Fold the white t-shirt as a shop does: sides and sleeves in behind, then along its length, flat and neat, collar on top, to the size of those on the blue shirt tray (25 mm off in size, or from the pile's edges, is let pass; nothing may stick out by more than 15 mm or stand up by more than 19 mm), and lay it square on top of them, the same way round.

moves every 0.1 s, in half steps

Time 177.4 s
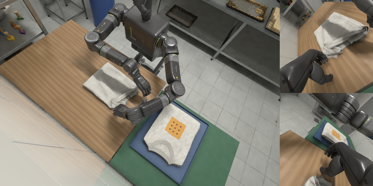C565 R535719353510599491576487436045t515517624i521577626m504577626r488577622l473579609e447679417 L502718309508599493576489437051t515486624i521420625m504420625r488420622l472417609e576682337

R464482527503502504500e469480518 L490476534497500494500t500516500i500484500m500484500r500484500l500485498e502484500
R451478533503502504500e460470525 L487472543495500495500t500518500i500483500m500483500r500483500l500486496
R442478539503504504500e453470531 L484470549495500493500t500518499i500486500m500483500r500483500l500487494
R438480541505504503500 L483472554492500491500t500513498i500490499m500487500r500490500l500490495
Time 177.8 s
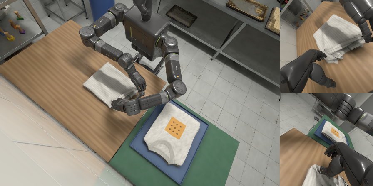C565 R525715359508599493575489435045t515517624i521577626m504577626r488577622l473579609e440674422 L500713317512599489576484437094t515508624i521399625m504398625r488398622l472399604e577678337

R437484544505504505500 L479476554492500491500i500494499r500493499
R436484542505504505500 L478478551492500491500i500496499l500498499
R438488541505506505500 L480482546494500491500t500501500
R440490539505504505500 L479488542494500491500r500499500
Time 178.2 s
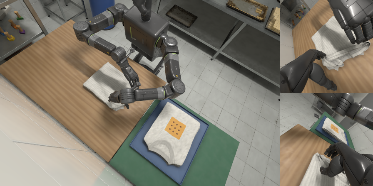C565 R513713367504600496573494432045t515517624i521577626m504577626r488577622l473579609e430672430 L496709326518597485575476438096t515513623i521394624m504394625r488393621l472395602e574676337

R440494539505504505500e459490544 L476492537495500493500
R438498537e460494548 L475496533497500494500
R436506538 L475504531
R433512536 L473510531
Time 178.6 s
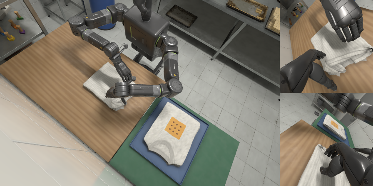C565 R500713374503600497572496431045t515517624i521577626m504577626r488577622l473579609e422671439 L491709332522596483574472438096t515513623i521394624m504394625r488393621l472396602e569675337

R435518534 L473518529
R438518529 L474520527
R451522523 L483522519
R466522516 L490524514
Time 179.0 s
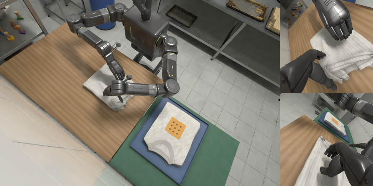C565 R490717379503600497572496431045t515517624i521577626m504577626r488577622l473579609e415676450 L487713336522596483574472438096t515513623i521394624m504394625r488393621l472396602e566677337

R482526511 L497526507
R489528508 L498528502
R495528507 L502528500
R497526505 L504528501
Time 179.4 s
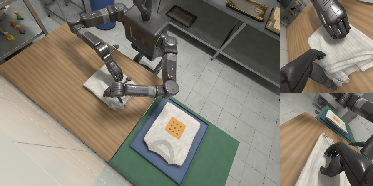C565 R487723380503600498572496431045t515517624i521577626m504577626r488577622l473579609e413679453 L486720336522596483574473438096t515513623i521394624m504394625r488393621l472396602e566680337

R499518504 L504522501498500500500e506504499
R500514502e500500500 L502516500
Re500496498 L502508500
hold
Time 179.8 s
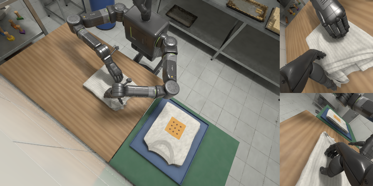C565 R487726380502600497572496431045t515517624i521577626m504577626r488577622l473579609e413680453 L487723336522596482574472439096t515513623i521394624m504394625r488393621l472396602e567681337

R500498502
hold
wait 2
R500500502
R500502502
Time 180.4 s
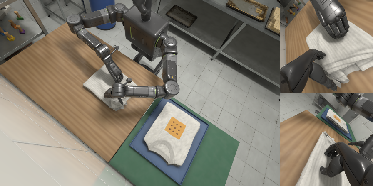C565 R487726380502600497572496431045t515517624i521577626m504577626r488577622l473579609e413680453 L487723336521596482574472439096t515513623i521394624m504394625r488393621l472396602e568681337

R500506502
R500506502
R500506502
R500506502
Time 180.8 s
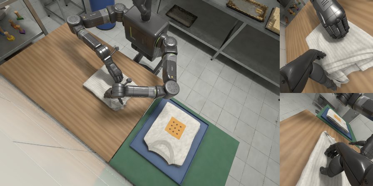C565 R487727380502600497572496431045t515517624i521577626m504577626r488577622l473579609e413681453 L487723336521596482574472439096t515513623i521394624m504394625r488393621l472396602e568681337

R500506502
R500506502
R501506504
R501506504
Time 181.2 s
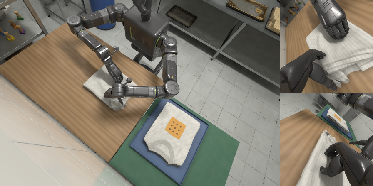C565 R487729380503600497572496431045t515517624i521577626m504577625r488577622l473579609e413682453 L487723336521596482574472439096t515513623i521394624m504394625r488393621l472396602e568681337

R500506502
R500506502
R500506502
hold
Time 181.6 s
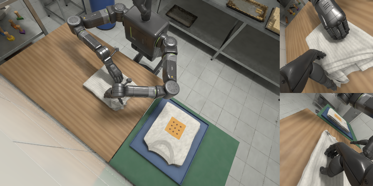C565 R487730380503600497572496431044t515517624i521577625m504576625r488577622l473579609e413682453 L487723336521596482574472439096t515513623i521394624m504394625r488393621l472396602e568681337

R500498502
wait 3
Rm499501500
hold
hold
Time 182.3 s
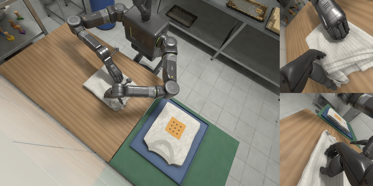C565 R487729380503600497572496431045t515517624i521577625m504577625r488577622l473579609e413682453 L487723336521596482574472439096t515513623i521394624m504394625r488393621l472396602e568681337

Rm500501500
Ri500499500
Rt501499500 L504498499
L509498494
L515500491
L518500487
